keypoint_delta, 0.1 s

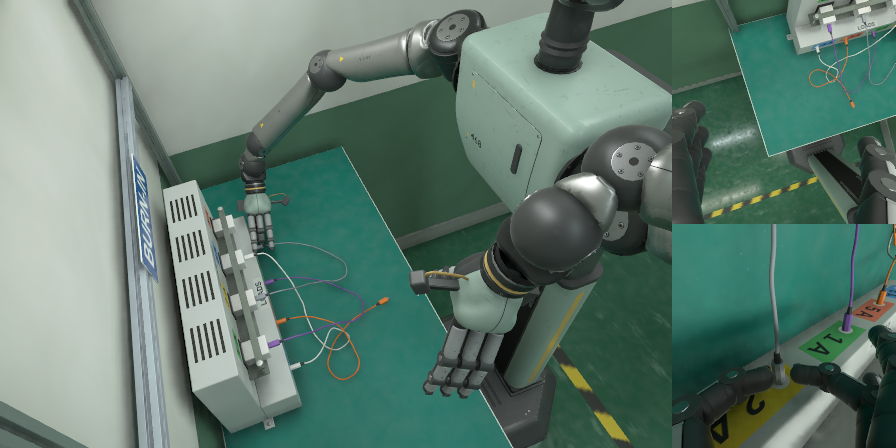R -321 1054 827, 3 72 -69, 27 -67 -69, 12, tips 0 -17 128, 23 78 145, 0 13 131, -23 79 145. L 85 565 282, -36 93 6, 3 -5 100, 126, tips 0 76 145, 23 -74 147, 0 -74 147, -23 -74 147. Base. Camera 1110, -7 76 64, 100 10 0

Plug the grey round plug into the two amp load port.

R505455500514512514530497499t500496500i500518490m500507499r500517490 L501499501500501501500501501 B500500500
